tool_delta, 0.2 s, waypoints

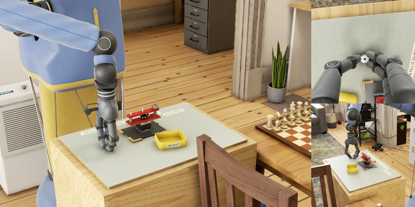R -174 859 1588, -1 100 -1, -41 0 91, 12, tips 0 -17 177, 15 18 178, -15 17 178. Camera 894, -1 41 91, 100 1 0

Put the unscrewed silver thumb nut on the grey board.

R500500500500500499514t500492500i500509500m500508500
